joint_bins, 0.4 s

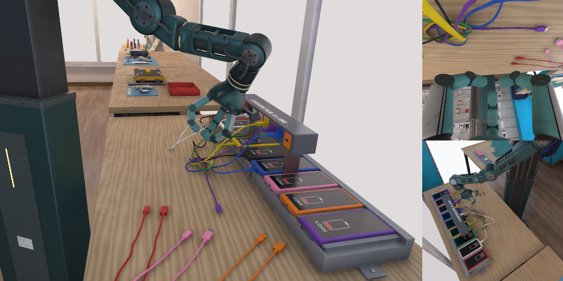R joints 94 43 40 18 -109 99, 25 -397 132, -36 47 -80, -93 -8 37, 23, tips 0 -20 137, 17 10 136, -17 10 137. Torso joints 823. Base. Camera -693 -624 412, 90 25 -36, 28 -96 4

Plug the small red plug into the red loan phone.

159 81 212 172 151 197 40 128 128 128 128 128 128 128 128 128 128 128 128 128
